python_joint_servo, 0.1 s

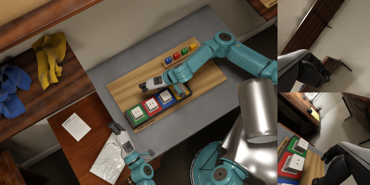R joints 91 14 -70 100 49 -82 35, 551 34 1009, 20 -8 -98, 76 65 10, 54, tips 15 12 124, 21 81 126, 4 81 125. L joints 59 87 -51 126 134 24 -57, 565 302 1143, 89 -25 -37, -32 23 -92, 0, tips 14 -41 123, 22 -50 125, 4 -50 125. Torso joints 244. Base. Camera 214 528 2421, 25 -29 -92, -83 -56 -4
right.servo_j([1.590, 0.246, -1.214, 1.740, 0.851, -1.432, 0.619])
right.gripper.move(0.054)
right.move_thumb(0.015, 0.012, 0.124)
right.move_index(0.021, 0.081, 0.126)
right.move_middle(0.004, 0.081, 0.125)
left.servo_j([1.023, 1.513, -0.892, 2.197, 2.335, 0.413, -0.991])
left.gripper.move(0.000)
left.move_thumb(0.014, -0.041, 0.123)
left.move_index(0.022, -0.050, 0.125)
left.move_middle(0.004, -0.050, 0.125)
torso.move(0.244)
base.move(0.000, 0.000, 0.000)

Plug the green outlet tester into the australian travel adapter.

right.servo_j([1.534, 0.389, -1.160, 1.876, 0.814, -1.468, 0.750])
right.gripper.move(0.053)
right.move_thumb(0.014, 0.012, 0.124)
right.move_index(0.022, 0.081, 0.126)
left.servo_j([1.022, 1.513, -0.892, 2.197, 2.335, 0.414, -0.991])
left.move_thumb(0.015, -0.043, 0.123)
left.move_index(0.022, -0.048, 0.124)
